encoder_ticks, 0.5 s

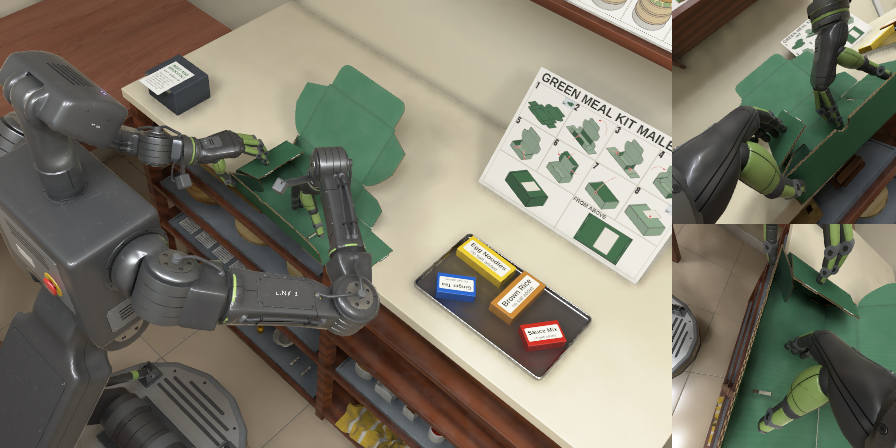R joints 62 37 -61 99 76 -81 -16, 467 -114 881, -7 -22 -97, 32 92 -23, 96, tips 15 -12 123, 21 106 124, 4 107 125, -13 107 121, -28 104 102. L joints 43 43 -65 135 3 -67 61, 443 54 923, 45 -21 -87, -80 34 -50, 73, tips 15 -4 125, 22 -91 125, 4 -92 125, -13 -92 122, -27 -92 108. Torso joints 388. Base. Camera -288 -831 2084, 50 42 -76, 68 -73 5
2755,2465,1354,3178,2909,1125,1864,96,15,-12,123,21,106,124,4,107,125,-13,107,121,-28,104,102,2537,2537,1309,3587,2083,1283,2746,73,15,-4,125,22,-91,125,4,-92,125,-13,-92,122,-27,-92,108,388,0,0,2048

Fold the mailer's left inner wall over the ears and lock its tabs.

2754,2457,1342,3168,2907,1113,1862,96,15,-11,123,21,106,124,7,104,127,-13,106,122,-28,104,102,2502,2550,1311,3610,2019,1293,2767,70,15,-7,125,22,-91,125,4,-92,125,-13,-92,122,-28,-93,108,387,0,0,2048
